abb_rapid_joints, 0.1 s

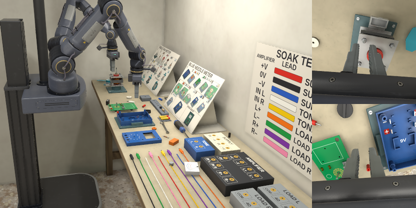R joints -4 40 6 110 -38 41 52, 433 -148 115, 0 0 -100, -21 -98 0, 16. L joints 42 25 37 119 -48 49 -147, 379 291 153, 0 0 -100, -11 99 0, 16. Torso joints 575. Base. Camera 44 -1730 646, 28 90 -34, 96 -29 3
T_ROB_R: MoveAbsJ [-3.7,39.5,5.9,109.6,-38.2,40.6,52.0], vmax, fine, tool0;
T_ROB_R: g_MoveTo 16.2;
T_ROB_L: MoveAbsJ [42.4,24.8,36.9,118.6,-48.4,49.1,-147.0], vmax, fine, tool0;
T_ROB_L: g_MoveTo 16.2;
Set_torso [574.9];
Set_base [0.0,0.0,0.0];

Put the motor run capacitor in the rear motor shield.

T_ROB_R: MoveAbsJ [-3.7,39.6,5.9,109.6,-38.1,40.6,51.9], vmax, fine, tool0;
T_ROB_L: MoveAbsJ [42.0,19.9,40.7,118.4,-42.4,53.5,-150.5], vmax, fine, tool0;
T_ROB_L: g_MoveTo 48.1;
